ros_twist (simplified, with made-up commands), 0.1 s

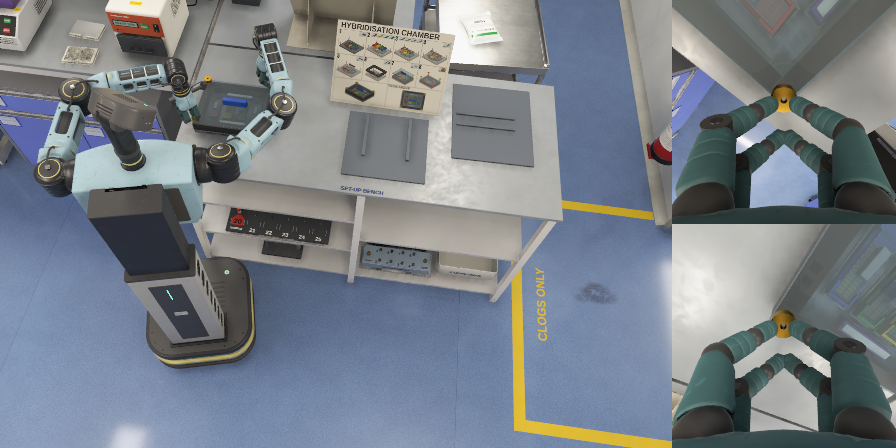R 577 -394 89, 0 0 -100, -32 95 0, 9, tips 19 -13 131, 19 12 131, -19 5 130, -19 -5 130. L 434 -97 89, 0 0 -100, -87 -49 0, 9, tips 19 12 131, 19 -13 131, -19 -4 130, -19 5 130. Base. Camera -905 -412 1660, 48 -8 -88, -12 -99 3

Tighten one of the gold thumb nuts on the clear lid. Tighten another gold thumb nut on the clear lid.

right_twist: {linear: {x: -0.006, y: -0.038, z: -0.001}, angular: {x: 0.01, y: 0.02, z: -2.19}}
right_gripper: {position: 0.000}
right_thumb: {thumb_x: 0.000, thumb_y: 0.000, thumb_z: 0.000}
right_index: {index_x: 0.000, index_y: 0.000, index_z: 0.000}
right_middle: {middle_x: 0.000, middle_y: 0.000, middle_z: 0.000}
right_ring: {ring_x: 0.000, ring_y: 0.000, ring_z: 0.000}
left_twist: {linear: {x: 0.044, y: -0.004, z: 0.000}, angular: {x: 0.00, y: 0.01, z: -2.21}}
left_gripper: {position: 0.000}
left_thumb: {thumb_x: 0.000, thumb_y: 0.000, thumb_z: 0.000}
left_index: {index_x: 0.000, index_y: 0.000, index_z: 0.000}
left_middle: {middle_x: 0.000, middle_y: 0.000, middle_z: 0.000}
left_ring: {ring_x: 0.000, ring_y: 0.000, ring_z: 0.000}
cmd_vel: {linear: {x: 0.000, y: 0.000}, angular: {z: 0.00}}
